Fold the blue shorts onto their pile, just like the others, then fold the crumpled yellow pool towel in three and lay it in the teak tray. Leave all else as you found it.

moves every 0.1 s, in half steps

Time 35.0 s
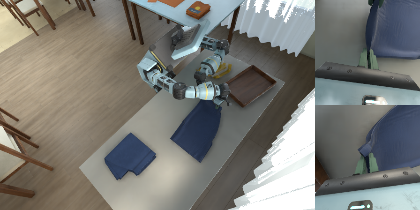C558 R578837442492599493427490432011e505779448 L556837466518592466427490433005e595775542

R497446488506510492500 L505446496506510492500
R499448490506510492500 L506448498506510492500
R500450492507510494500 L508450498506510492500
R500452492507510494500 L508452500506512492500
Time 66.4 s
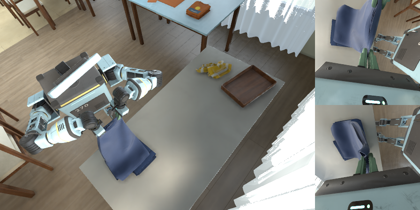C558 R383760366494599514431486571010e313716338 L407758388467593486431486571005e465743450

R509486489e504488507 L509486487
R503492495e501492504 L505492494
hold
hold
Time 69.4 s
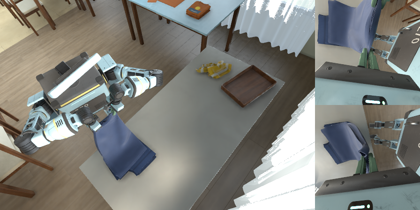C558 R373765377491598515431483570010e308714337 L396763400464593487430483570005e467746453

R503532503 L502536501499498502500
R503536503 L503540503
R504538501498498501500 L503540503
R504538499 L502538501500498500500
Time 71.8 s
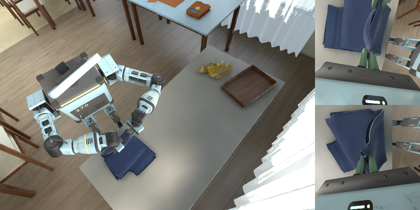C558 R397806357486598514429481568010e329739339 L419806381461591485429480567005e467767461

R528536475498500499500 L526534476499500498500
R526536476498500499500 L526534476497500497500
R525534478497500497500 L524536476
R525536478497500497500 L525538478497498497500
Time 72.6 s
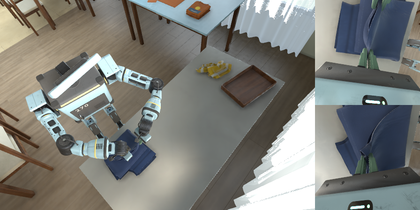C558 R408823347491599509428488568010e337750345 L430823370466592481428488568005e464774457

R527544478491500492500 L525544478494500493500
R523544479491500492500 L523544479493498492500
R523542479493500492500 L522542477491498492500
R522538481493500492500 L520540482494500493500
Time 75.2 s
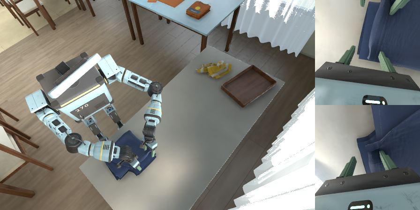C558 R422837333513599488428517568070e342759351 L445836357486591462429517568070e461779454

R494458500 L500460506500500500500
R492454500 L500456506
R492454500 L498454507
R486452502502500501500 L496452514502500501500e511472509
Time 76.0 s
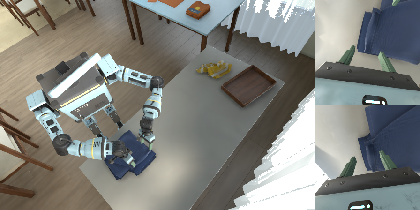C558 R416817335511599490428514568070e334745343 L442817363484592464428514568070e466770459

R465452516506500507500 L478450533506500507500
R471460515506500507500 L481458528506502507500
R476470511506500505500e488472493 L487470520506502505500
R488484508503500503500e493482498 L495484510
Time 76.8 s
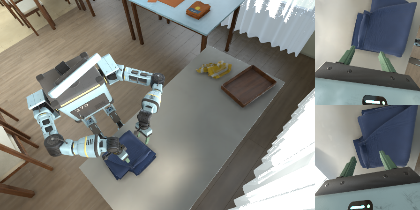C558 R408806340505600495428507569070e330737341 L438806370479593468428507569070e467766462

R499500498500494500500 L498500499
R497500497500488500500 L498502499502498499500
R496502493500484500500 L497502497
R496502493500480500500 L497502497
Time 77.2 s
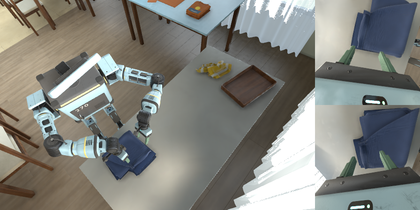C558 R408806339506600496422507562070e329738340 L437806370480593469427507568070e467766461

R496500493500478500500 L497502497502498499500
R496500493500478500497 L497504497502498499497
R495500491500476500500 L496502495502498499500
R495502489500472500500 L496504495504498499500
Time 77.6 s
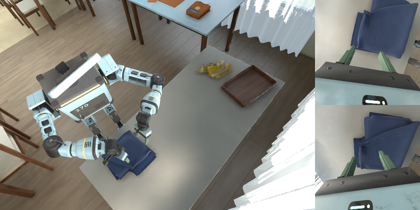C558 R407806337506600497412507547067e328739339 L436806369480593470426506567070e467766459

R495502489500470500500 L494502495
R493502490500470500500 L494504495504498499500
R493500490500470500500 L494504495
R493502490499468498497 L494504495504498499497
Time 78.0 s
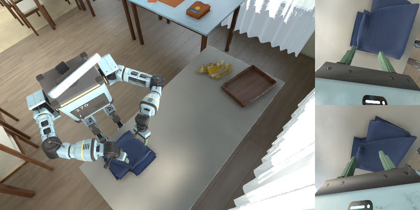C558 R405806335507600498404507528067e326740338 L435807368481594472425505566067e466766457

R493502490499466498500 L494504495
R493502490500466500500 L494504493504498499500
R492502488498466501500 L494504493
R492502488498466499500 L496504493504498499500
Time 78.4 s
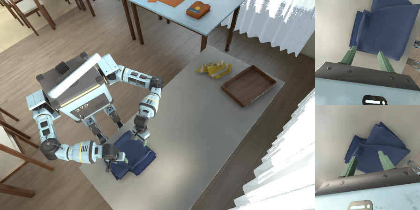C558 R404807332507600499400507500064e324741336 L434808367482595474425504565064e465766454

R492502488499466498500 L494504495504498499500
R493502490499464498497 L493504496504498499497
R492502488499464498500 L494504495504498499500
R492502488498464499500 L496504493504498499496
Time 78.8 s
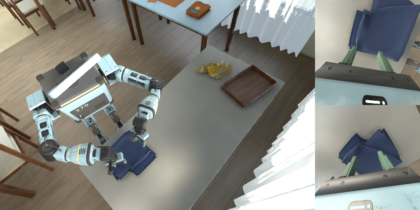C558 R402807330509600501404509473061e321742335 L433809366484596477424502564060e464766452

R493502490498466499500 L494504493504498499500
R493502492499466498500 L494504495504498499500
R493502490499466498500 L494504495504498499500
R490504488499468498497 L494504493
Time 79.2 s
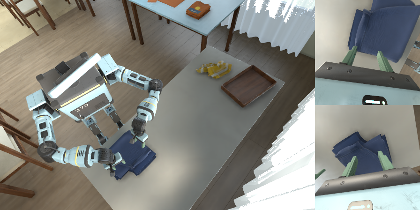C558 R400807328509600502413509452061e319743334 L432810365485597479423501563060e463766449

R491504490498468499500 L494504493502498499497
R493502492498470499500 L496504495504496499500
R497500497499482498500
hold
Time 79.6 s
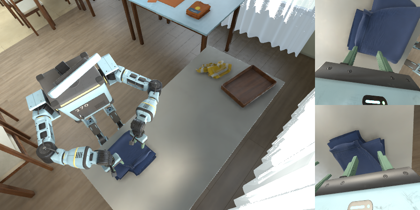C558 R399808326510599503424510435058e318744333 L431810364485597481421500562057e462766447

hold
R500500500
R499502498
R491504492502506501500
R483506486504512501500
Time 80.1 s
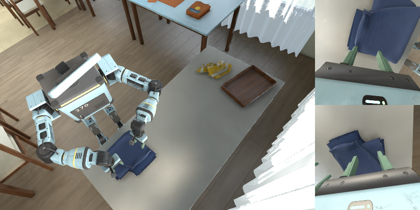C558 R398809325510599504422510438058e317744333 L431810364485597481422500562057e462766447

R477506480506518498500
R474508476508520498500
R469508472508524498500
R466510470508526500500
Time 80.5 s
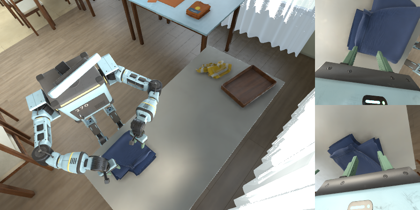C558 R392810320512599507413514452058e311746330 L431810364485597481422500562057e462766447

R466512468510528499500
R466514468510528499497
R464514469510528499500
R467514472511528501500
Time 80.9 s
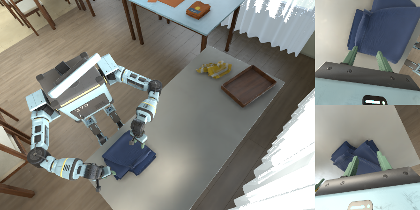C558 R385813314515598511406517470055e303748328 L431810364485597481422500562057e462766447

R472514475511526501500e477504494
R475516478510524499500
R478518481510524499500 L500500500
R479524485511524501500
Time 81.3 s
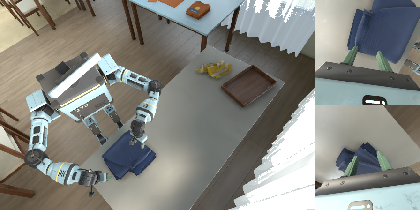C558 R379817309518597517402519492055e298750326 L431810364485597481422500562057e463766447

R482530487511524501500
R482532487510524499497
R482536487512524499500
R484538488513524500500
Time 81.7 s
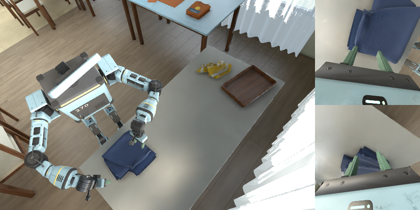C558 R375824306522595522403520511052e295755326 L431810364485597481422500562057e463766447

R485538490513522500500
R485538490511520501500
R485536492511520501500
R490530493508518500500
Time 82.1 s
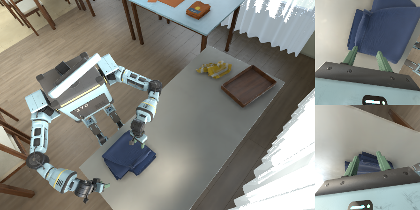C558 R372832304525593526406517528052e294760326 L431810364485597481422500562057e463766447

R492526494506514500500
R493520496506510500500
hold
hold
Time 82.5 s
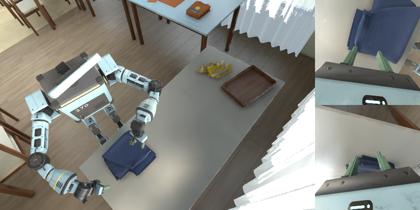C558 R370836303527592528407516534052e293763327 L431810364485597481422500562057e463766447

hold
hold
R501494502498494499500 L500508494502502499500
R501488502495486497500 L500514487503502497495
R501482502493482496500 L501520483505502494500
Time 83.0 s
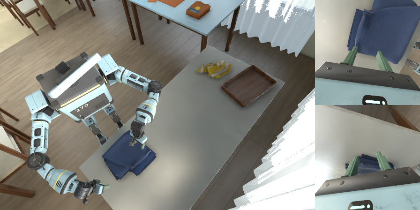C558 R370834304526593527406518529052e293762326 L431812362486597482422500563056e462767445

R499478502491478496500 L502524479505504494492
R499474504490474495500 L503526474505504494500
R499472502490472495500 L502528472507504494496
R501470504490470495500 L502530472508504493500
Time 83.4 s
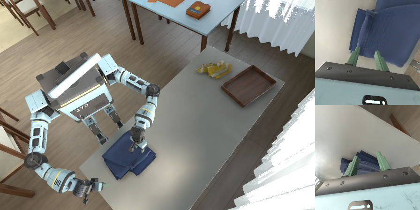C558 R370829304524594525403523510052e291759326 L432817357490599487424501565044e458768438

R501470504490470495500 L502532472508504493496
R500472506490468493500 L504534472506504492500
R499470504488466493500 L502534472506504492497
R500474506488466495500 L501532475507504494500
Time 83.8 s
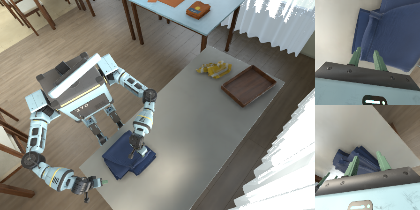C558 R370822305523595523405527485052e290756325 L432825351495600493426501567037e452769430

R500478506490468495500 L502532479507504496500
R500482506490468495500 L501532483505502496500
R500484506490468495497 L500530485503500497500
R500488508490468495500 L499528490503500497500
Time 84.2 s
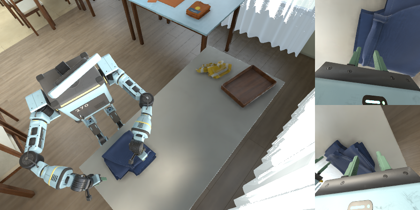C558 R370819306521595521411528463052e289754325 L433830347497600497427500568037e447771424

R498492509490468495500 L500530492
R499494511490464495500e496490501 L500530494502500501500
R499494511490462493500 L499530496504500501500
R501494512488462493500 L499530496504500501500
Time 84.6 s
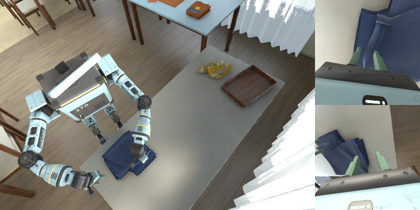C558 R370816309520596519428528436049e288752325 L433837346497600500427498569037e443773421

R500498513488464495500 L499532496
R499496511491466496500 L501526496502500501500
R498494509493470496500 L499524496
R500498508493476496500 L499526498502500501500
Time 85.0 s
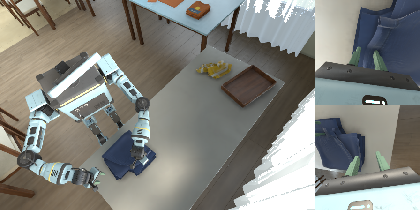C558 R370816312519597516447524418049e287752325 L432842345496600502427496569037e440775419

R501500504495482497500 L499530498
hold
R503500497500496500500 L499530498499500498500
hold
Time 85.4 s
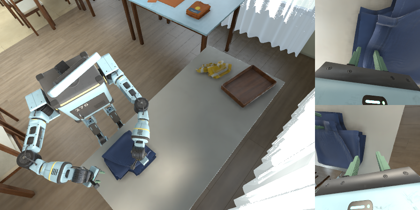C558 R370816312519597516455523414049e287752325 L432842345495600504428493569037e438774418

hold
hold
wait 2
R502500493
hold
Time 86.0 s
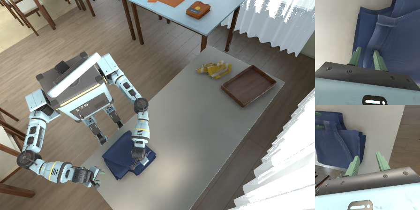C558 R370816312519597516455523413049e287752325 L432842345495600505428493569037e438775417

R503500495
hold
hold
L499520498500498500500
L499512498506498505497
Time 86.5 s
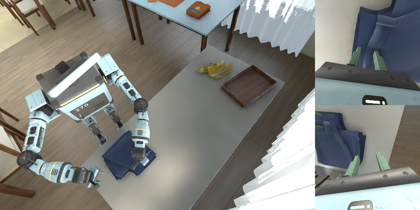C558 R370816312519597516455523414049e287752325 L432842345493600507428490568037e438774417

L498510499506500507500
L494510502506500507497
L493510504504500507500
L491510505504500505497
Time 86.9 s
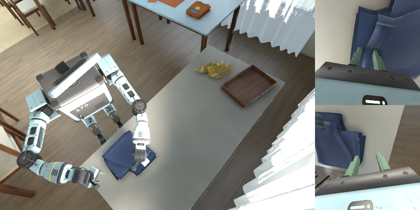C558 R370815312519597516455523413049e287752325 L432842345489599511428484568033e435774415

L490510507
L488508510501500502497
L488508510
L492508507501500502497
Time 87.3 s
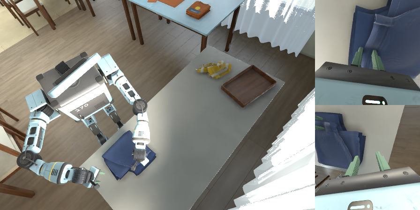C558 R370815312519597516455523414049e287752325 L431842346488599511429484568028e436774416

L493510506
L495510504501500502497
hold
L497510503500498500497
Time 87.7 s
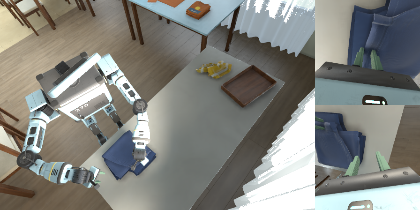C558 R370815312519597516455523413049e287752325 L430842347487599512429483568019e436775416

hold
L498510501500500500497
hold
L500510500500500500497
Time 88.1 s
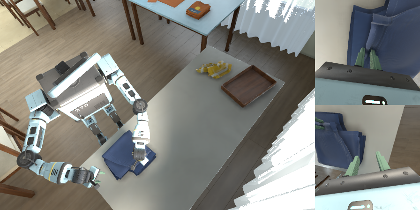C558 R370815312519597516455523413049e287752325 L430842347487598512429483568016e436775416

hold
L502510499499500498497
L502506499
L502504499497500497497
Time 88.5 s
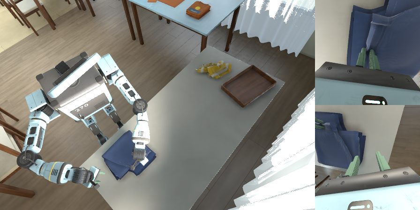C558 R370815312519597516455523413049e287752325 L430841347488599512429483568010e436775416

L502500499
L502498499497498497497
L503494497497498497500
L505492496497500497500
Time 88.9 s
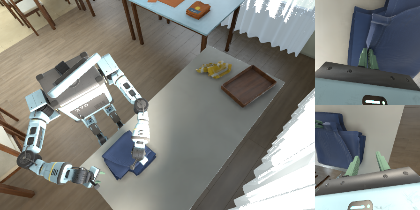C558 R370815312519597516455523413049e287752325 L430840346489599510428486568005e438774417

L505488496496500495500
L507486496496500495497
L507484494497500497500
L508486491497500497500
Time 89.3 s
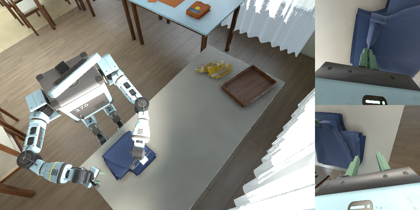C558 R370815312519597516455523413049e287752325 L431837345492599507428490568003e439772418

L508490491497500497500
L508496493497500497500
L508500493495500497507
L508502493494500495500
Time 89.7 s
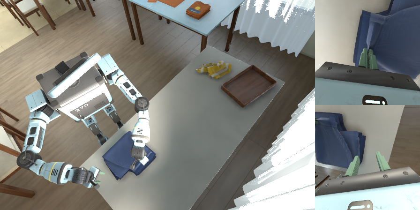C558 R370815312519597516455523414049e287752325 L433836344495600504428493569004e440772418

L508502493496500495507
L506500492
L506500492498500499500
L503500497498500499500
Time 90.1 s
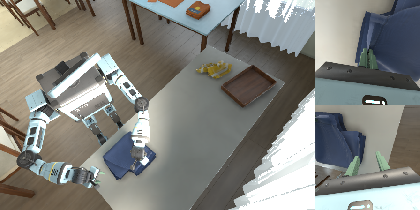C558 R370815312519597516455523414049e287752325 L434836342497600502427496569004e439771417

hold
L500502500
hold
hold
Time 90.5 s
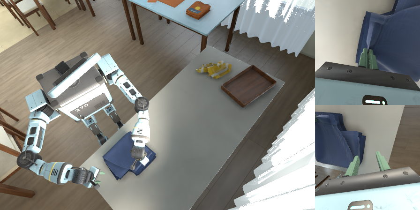C558 R370815312519597516455523414049e287752325 L434836342497600502427497569004e440771417

L502508499497500497500
L503514497494500495500
L503516497496500495500
L505510496496500495521
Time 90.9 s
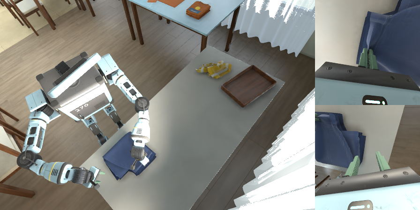C558 R370815312519597516455523413049e287752325 L435838342500600499427501569006e440772418

L508506493494500493500
L512502490494500493531
L511498488494500493500
L511492488494500493500
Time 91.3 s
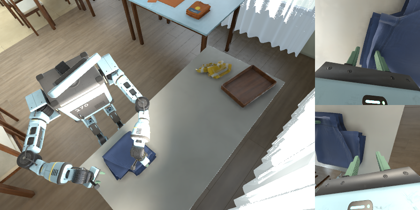C558 R370815312519597516455523414049e287752325 L437838340505600495428507569045e440772418

L507482494495498497500
L501468502496496501500
L492450515497494505500
L483438528498492509500
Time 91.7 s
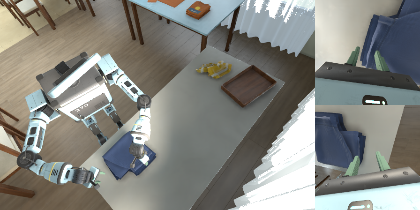C558 R370815312519597516455523414049e287752325 L437830341504600492425508566045e444769421

L474434539499488511500
L467438545501486512500
L462448549504486513500
L458460550504488513500
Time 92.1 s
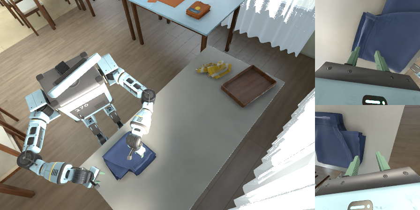C558 R370815312519597516455523414049e287752325 L429818351496600493419501558045e452766428

L464476542503490510500
L474490531502494508500
L484498515
hold
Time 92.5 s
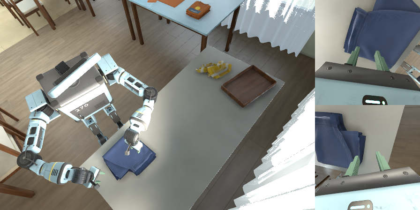C558 R370816312519597516455523414049e287752325 L425815356492599493417497555045e455766432

hold
hold
R503500503498494499500
R504500507498486499500
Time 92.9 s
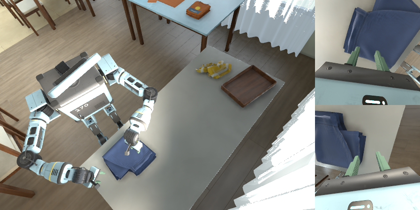C558 R371815312519597515458522412049e287752325 L424815356492599494417497555045e454766432

R503500512495480497500
R503500512495478497500
R504500513493474498500
R506500515493470498497
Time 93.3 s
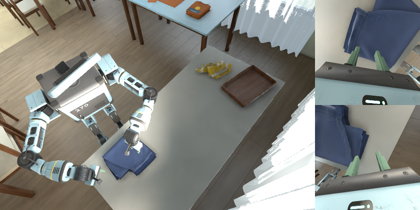C558 R371815314518597515472519406049e288752325 L424815356492599494417497555045e454766432

R507500517493468496500
R507500517493466496500
R507500517491464496500
R508500519491464496500
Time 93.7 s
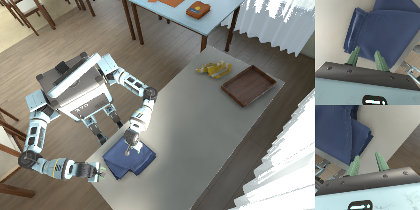C558 R373815318517598513501513401046e289752325 L424815356492599494417497555045e454766432

R508500519493464496500
R508500519493462498500e508492500
R506500519493464498500
R507500517493466498500
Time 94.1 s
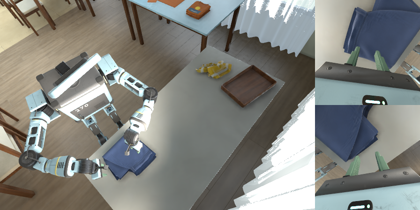C558 R374816322515598512528507404046e290751325 L424816356492599494417497555045e455767432

R506500515493468498500
R504500515493470498500
R504500513493474498500 L501502502
R505500511495476497500
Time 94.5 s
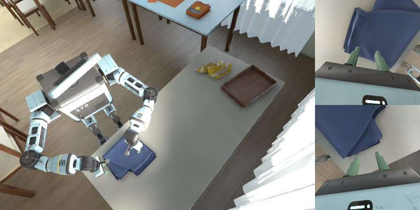C558 R376815325514598510548502412046e292751325 L424816357492599494417497555045e455767432

R505500511498480499500
R502500508498486499500
R501500504
R500500500500498500500
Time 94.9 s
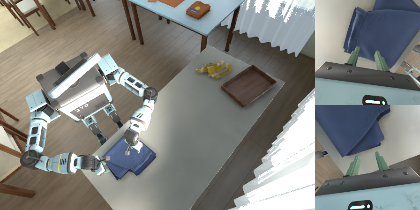C558 R376815327514599510555500417046e292751325 L424816357492599494417497555045e455767432

hold
hold
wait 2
R499500502
hold
